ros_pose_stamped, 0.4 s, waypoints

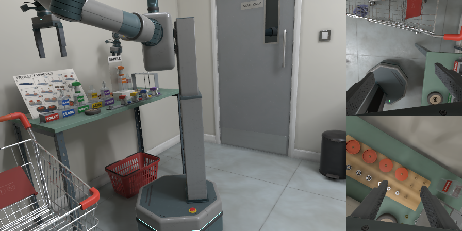R 455 -705 1078, 19 -12 -97, -28 -96 6, 70. L 510 327 1218, 0 0 -100, 90 -43 0, 128. Base. Camera -33 1543 1222, 1 -96 -26, -100 1 -8
right_pose: {position: {x: 0.4545, y: -0.7054, z: 1.0781}, orientation: {x: 0.984, y: -0.138, z: 0.103, w: 0.045}}
right_gripper: {position: 0.0699}
left_pose: {position: {x: 0.5098, y: 0.3267, z: 1.2176}, orientation: {x: -0.846, y: -0.533, z: -0.001, w: 0.001}}
left_gripper: {position: 0.1280}
base: {forward: 0.0000, left: 0.0000, turn_left: 0.000}

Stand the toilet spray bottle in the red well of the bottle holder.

right_pose: {position: {x: 0.4145, y: -0.8399, z: 1.0569}, orientation: {x: 0.958, y: -0.251, z: 0.131, w: 0.049}}
right_gripper: {position: 0.0744}
left_pose: {position: {x: 0.5100, y: 0.3267, z: 1.2175}, orientation: {x: -0.846, y: -0.533, z: -0.001, w: 0.000}}
